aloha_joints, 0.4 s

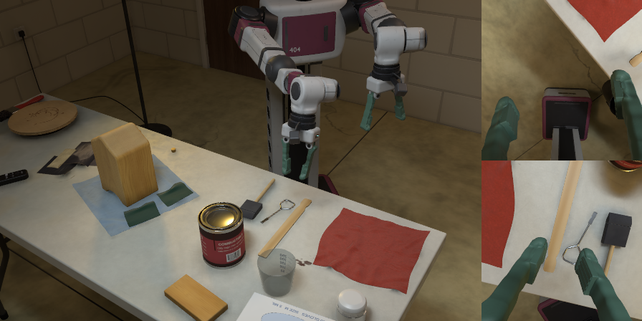R joints 78 4 31 1 -96 56, 649 -185 151, 19 -18 -96, -67 -74 0, 33. L joints 91 10 25 -163 108 -149, 602 61 236, 9 0 -100, 30 -95 3, 100. Torso joints 644. Camera 1702 -458 908, -83 10 -55, 16 98 -6
[1.586, 0.181, 0.435, -2.840, 1.879, -2.595, 1.00, 1.362, 0.073, 0.534, 0.025, -1.684, 0.982, 0.33, 0.644]

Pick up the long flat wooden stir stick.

[1.613, 0.184, 0.388, -2.838, 1.861, -2.603, 1.00, 1.376, 0.077, 0.515, 0.030, -1.680, 0.980, 0.34, 0.632]
